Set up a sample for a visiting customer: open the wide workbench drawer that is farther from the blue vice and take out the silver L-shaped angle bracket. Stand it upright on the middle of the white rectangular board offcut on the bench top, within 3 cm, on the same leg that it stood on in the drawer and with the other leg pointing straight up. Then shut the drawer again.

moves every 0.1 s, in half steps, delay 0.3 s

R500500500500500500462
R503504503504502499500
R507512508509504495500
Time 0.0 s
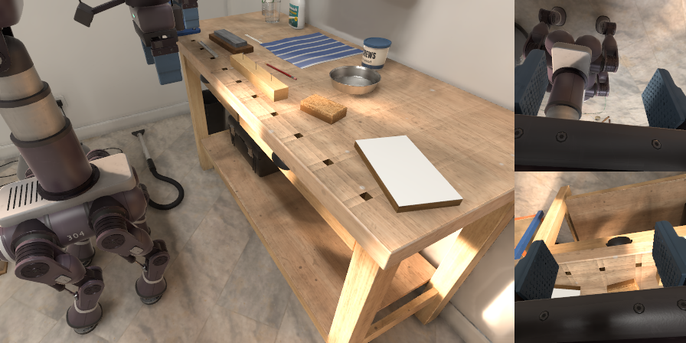C540 R455558387500600499456501590094e411481319 L448562486501600500545499411094e393527553

R513524512516508490500
R517532517522512486500
R522536520528514484500
R523538522530516483500
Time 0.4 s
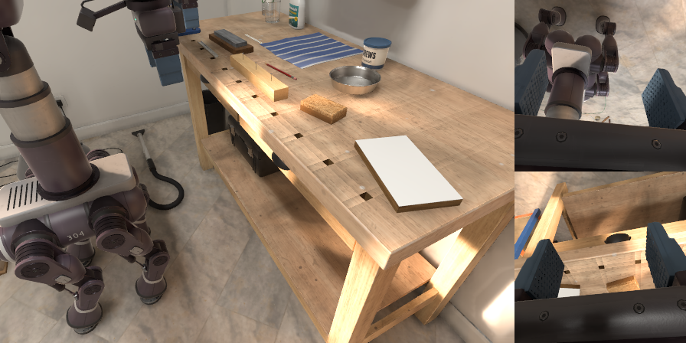C540 R456559388503600503457498590075e410482319 L448562486501600500545499411094e393527553

R523538524530516483500
R523538524530516483500
R523538522530516483500
R523536522531516485500
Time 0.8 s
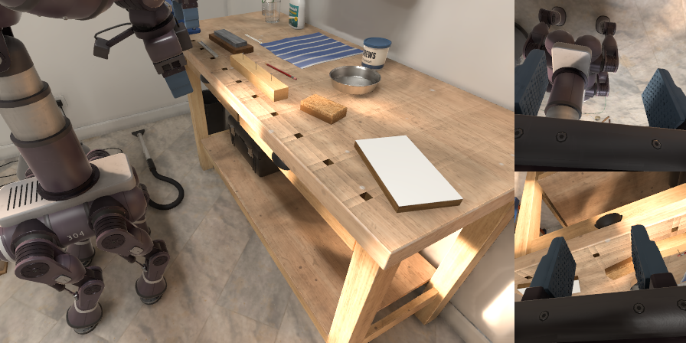C540 R461567392516596523466484593056e407491316 L448562486501600500545499411094e393527553

R523536522531514485500
R523536522531514485500
R522534520533516484500
R520534520533516486500
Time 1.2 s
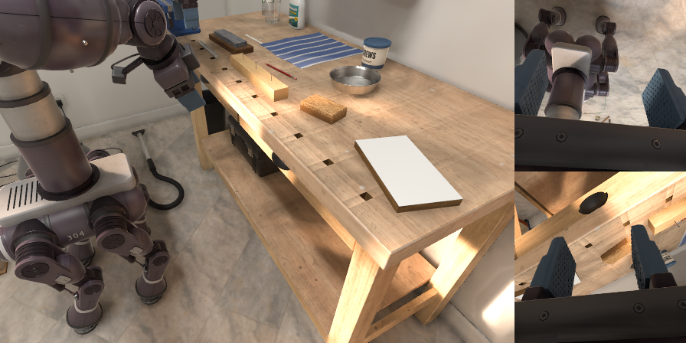C540 R466576397531586541474466591056e402508313 L448562486501600500545499411094e393527553

R520534520531514487500
R522532520531514487500
R522530520533514486500
R522530520533514486500
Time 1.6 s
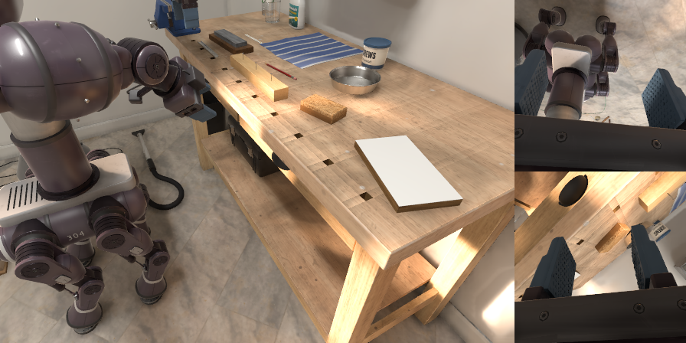C540 R470583401545570556479448583056e395527313 L448562486501600500545499411094e393527553

R521532518531514487500
R519532519532514489500
R519530517534514488500
R519530517534514488500
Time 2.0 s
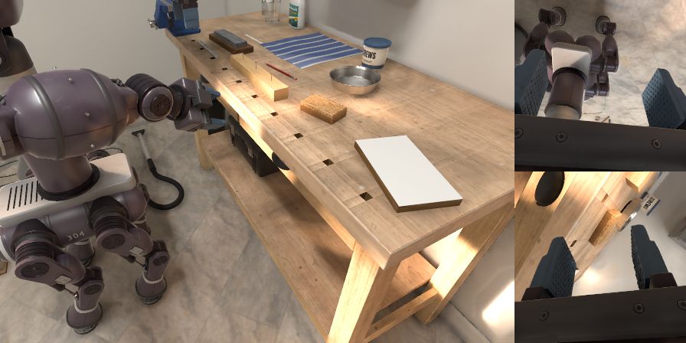C540 R475590406557550565481431570056e388544318 L448562486501600500545499411094e393527553

R519530517532512489500
R519530517532512489500
R521530516535512490500
R519528517535512490500
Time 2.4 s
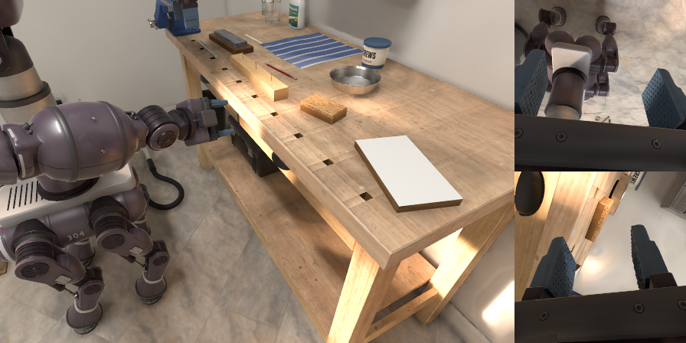C540 R479597410567528569480417553056e387553324 L448562486501600500545499411094e393527553

R518526515535512490500
R516528515535512490500
R516528515535512490500
R516528515533512490500
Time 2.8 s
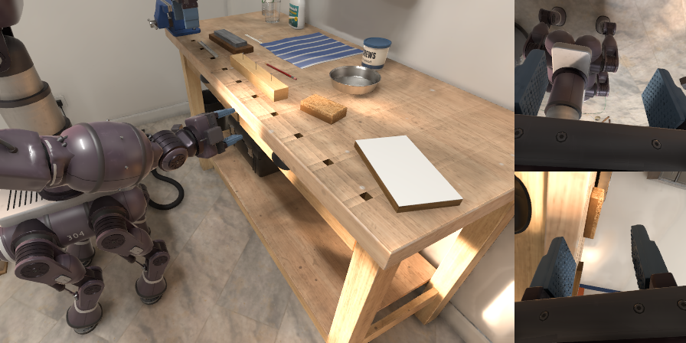C540 R483603413575505566477408532056e394558330 L448562486501600500545499411094e393527553

R515528514533510490500
R515528514535510490500
R517528513535510492500
R515528512533510492500
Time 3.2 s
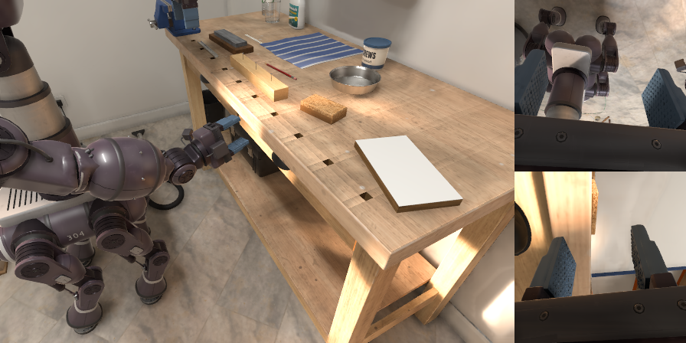C540 R487609416579482558471405510056e396568341 L448562486501600500545499411094e393527553

R512522511529508492500
R510518509523506494500
R506512506514504497500
hold
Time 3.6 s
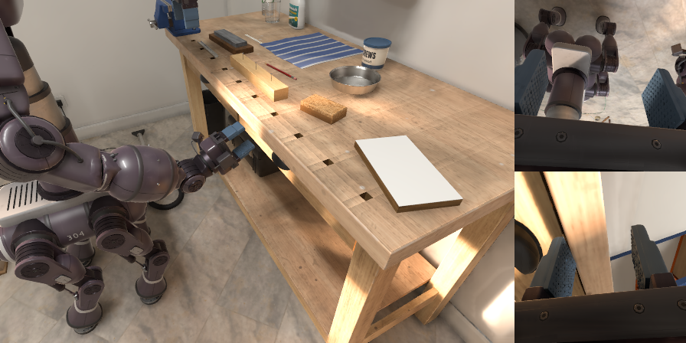C540 R490615419581463546465407488056e399577355 L448562486501600500545499411094e393527553

hold
hold
hold
R501506497 L500506500e503494503
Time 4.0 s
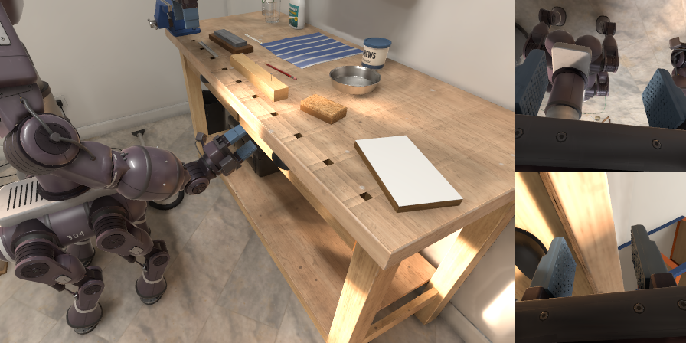C540 R491617420581458541462409481056e401580363 L448562486501600500545499411094e393527553

R499520498e504516499 L500520500e508488510
R500536500e505532496 L500536500e514494514
R500550500e506542498 L503550501499500503500e516508515
R497560499501500502500e507546502 L503558501e515520514
R497556499e506544500 L500552500e515526512
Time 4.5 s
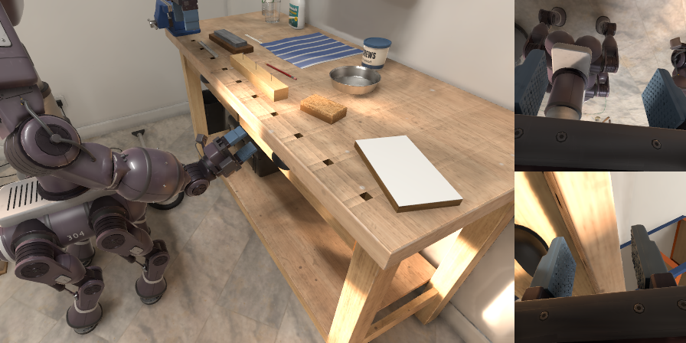C540 R491619420581458541462409481056e401581363 L448564486501600500545499411094e394526554

R500546500e505542496 L497546499e517530513
R500540500e506540492 L500540500e517530513
R500538500e505538490 L503538501e520530514
R502534499e505538490 L500534500e522528513
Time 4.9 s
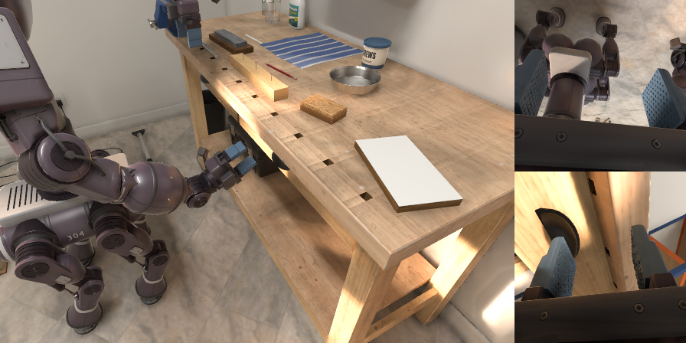C540 R490631420581459541463409481056e403591363 L448576486500600500545500411094e397529557

R503524501499500498500e505536485 L500524500e524522515
R503508503e504522486 L500508500501500497500e519504512
R503496501 L500496500e508492506
hold
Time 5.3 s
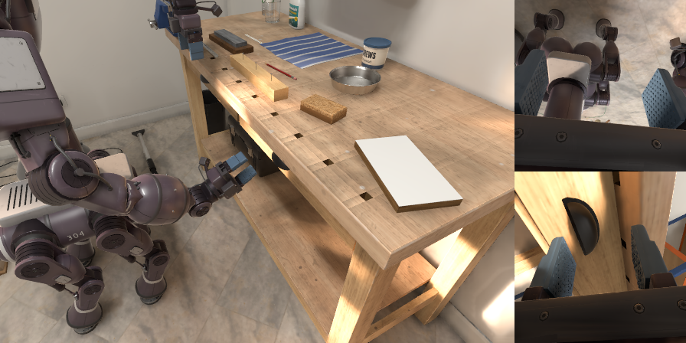C540 R491640420582459541463409481056e404600362 L448584486500600499545500410094e402536560

hold
R501506502500500500500
hold
R518498498
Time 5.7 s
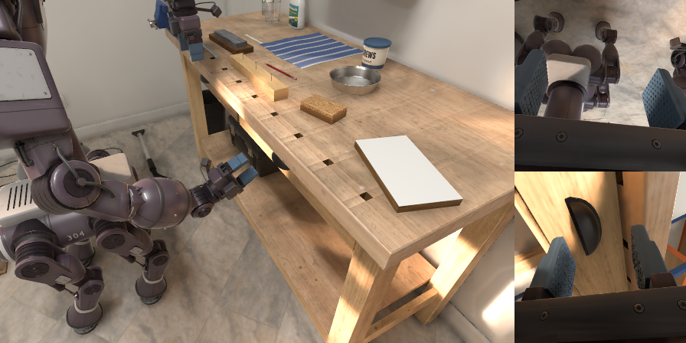C540 R491640420581458541462409481056e404602359 L448584486502600500544499410094e404536561

R543494495
R564490496
R571488498500500500483
R560490502
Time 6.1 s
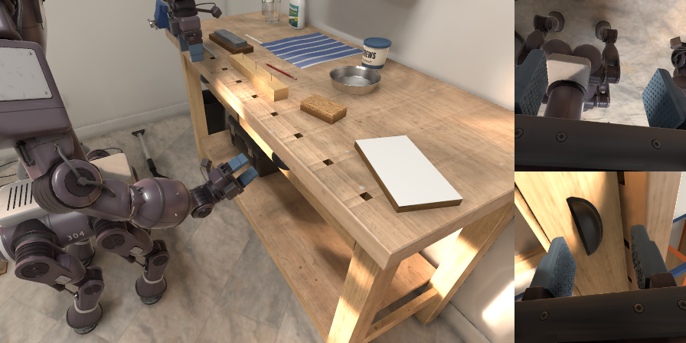C540 R493640420581458541462409481056e405602360 L448585486501600500545499410094e404536561

R544492505
R532496508 L500502500
R527496510
R516496509
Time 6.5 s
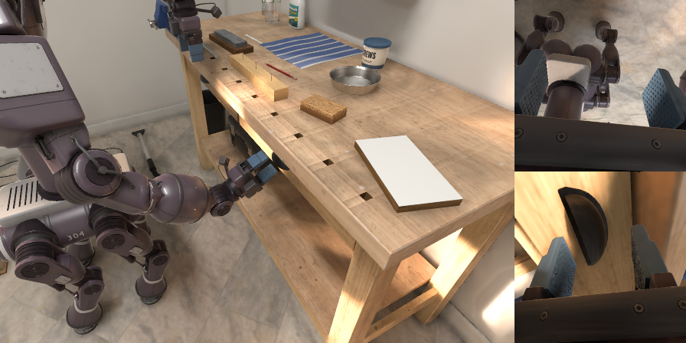C540 R507638419581457541462410481056e415601365 L448585486501600500545499410094e404536561

R508498504500500500460
hold
hold
hold
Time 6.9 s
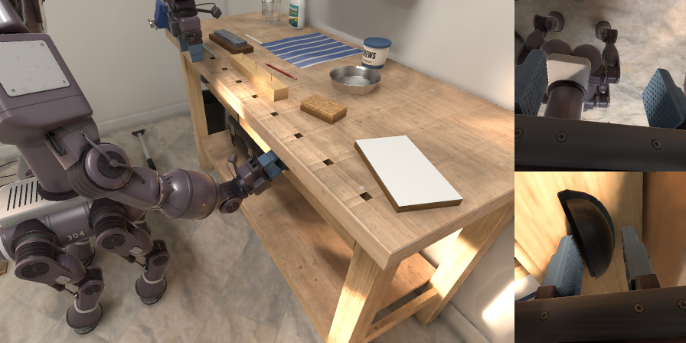C540 R512637421581457541462410481040e418600368 L448585486501600500545499410094e404536561

hold
R497512499
R485512493
R464512483
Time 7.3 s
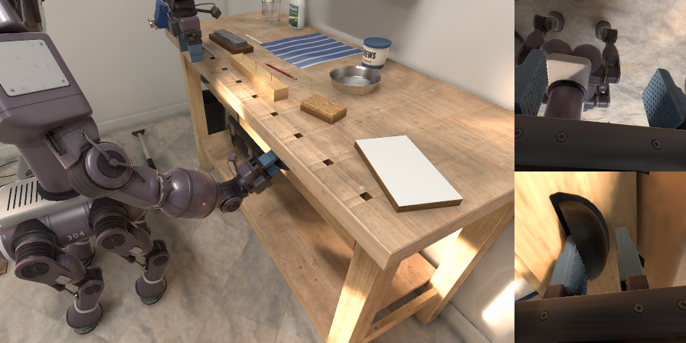C540 R512635421580455540460410481029e419600369 L448585486501600500545499410094e404536561

R444512473
R423512462
R407512454
R399512449
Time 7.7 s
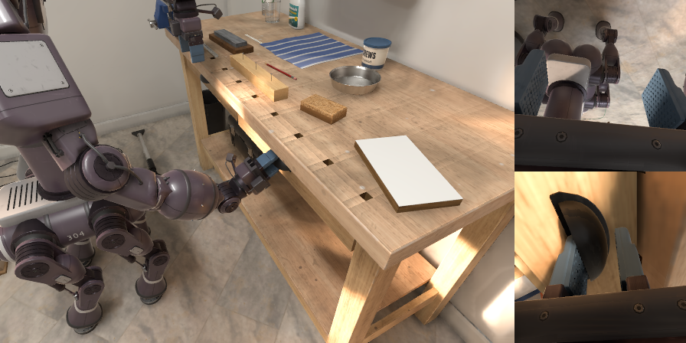C540 R509635420580456540460410482030e417600367 L449586486501600500545499410094e404536561

R394512446
R391512443
R388512442
R388512442
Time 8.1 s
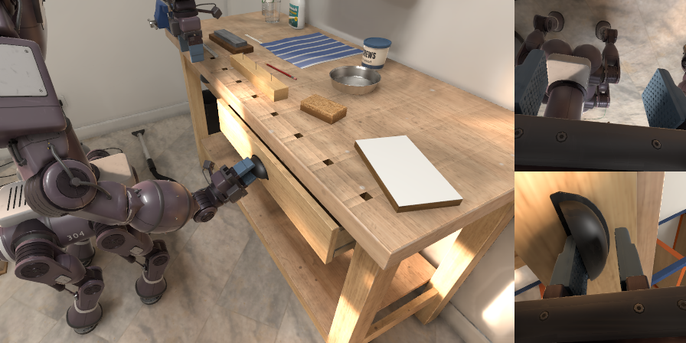C540 R492635411580456540460410481029e405599355 L448585486501600500545499410094e404536561

R388512442500500506500
R390512442
R390512442
R389512440
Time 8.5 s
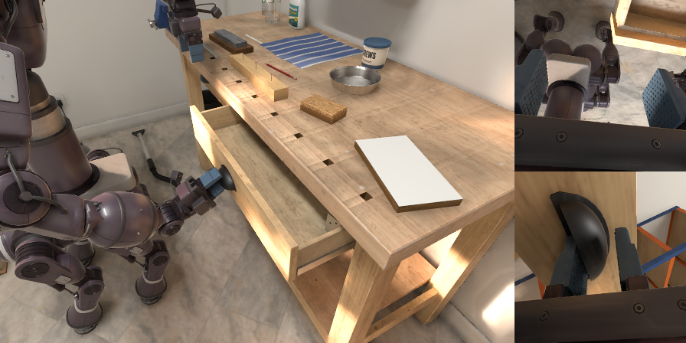C540 R471635401580456541460410481029e391595342 L448585486501600500545499410094e404536561

R387514440
R392514441
R397514443
R408514450
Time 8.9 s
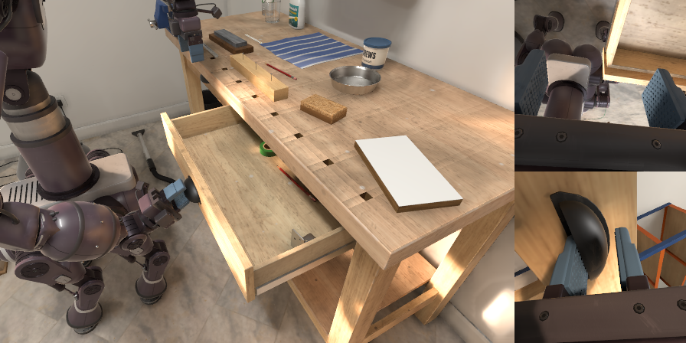C540 R449635390580456541460410481030e378588333 L448585486501600500545499410094e404536561

R423514455
R446514468e477484489
Re492492494
hold
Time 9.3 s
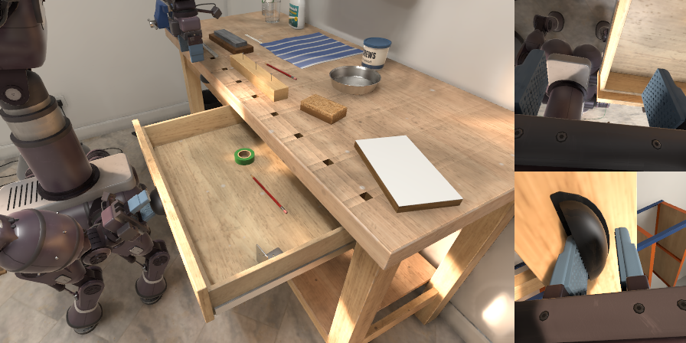C540 R431635381580456541460410481029e367582328 L448585486501600500545499410094e404536561

hold
R493512492500502506525
R495510491
R493508492
R490506489
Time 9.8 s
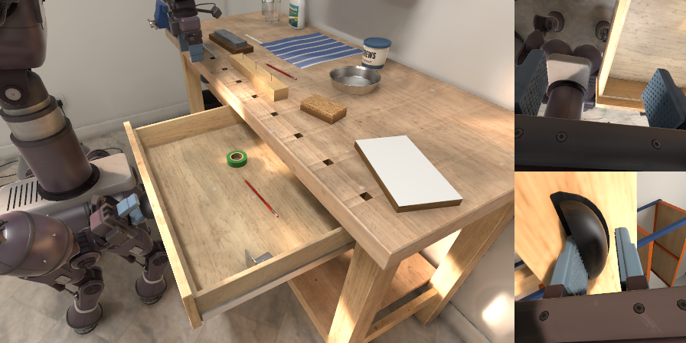C540 R427635379580456541460410481029e364580327 L448585486501600500545499410094e404536561

R478508487497500510500
R468512482495500515485
R466504465503502516500
R477486449514506514500
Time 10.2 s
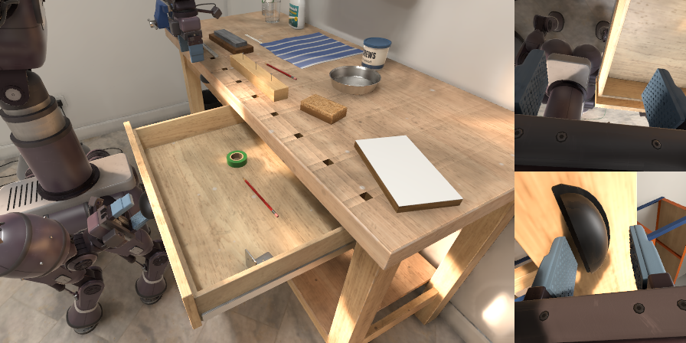C540 R425636378581458540462409481054e363580327 L448585486501600500544500410094e404536561

R497462444524508508500
R517446445532510501500
R526442448536510500500
R527446452536510500500
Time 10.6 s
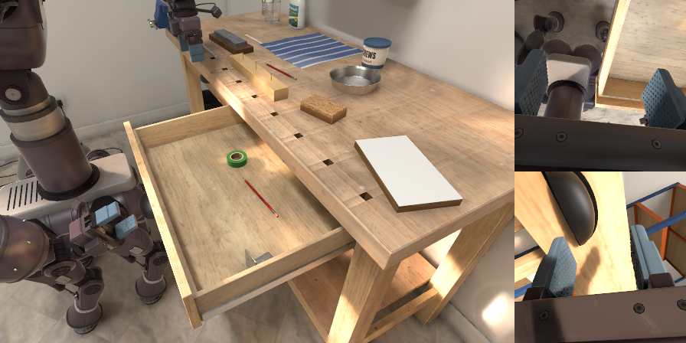C540 R419635369586465536472407478052e360574323 L448585486501600500545499410094e404536561

R528454460536512504500
R529462468535512509500e508474487
R531468474534510511500
R532472478534510513500
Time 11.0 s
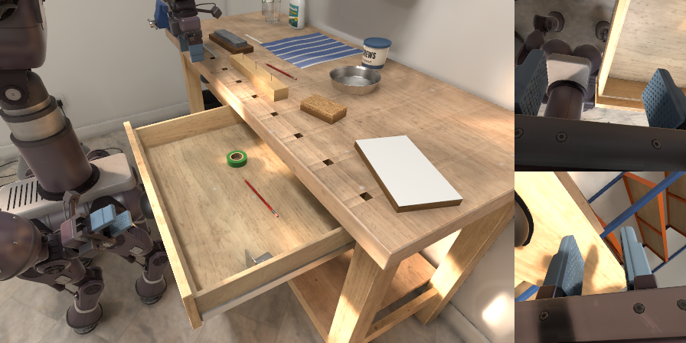C540 R425623358589458520470415456038e359566319 L448585486501600500545499410094e404536561

R531476480533510516500
R530478483533510516500
R531480485531510516500
R531482487532508518500
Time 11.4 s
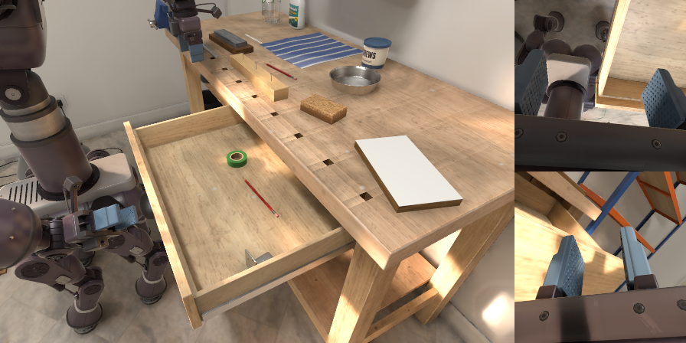C540 R432616353593464502473427438038e361560316 L448585486501600500545499410094e404536561

R533484490533508520500
R531486491531508521500
R531488491530508519500e519468489
R531488493530508519500
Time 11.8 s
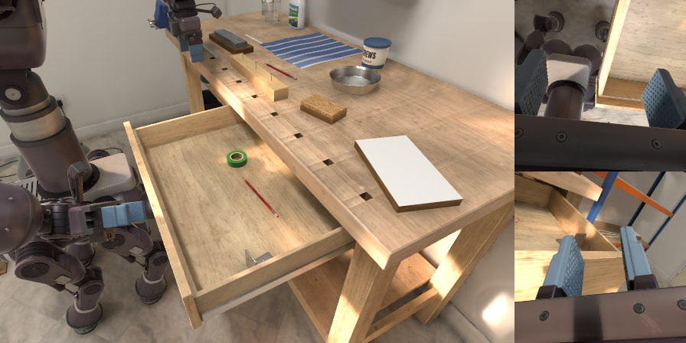C540 R439611350597478488477440423038e362554313 L448585486501600500545499410094e404536561

R534490494530510519500
R532492495530510519500
R532496495530512519500
R535498496530514519500
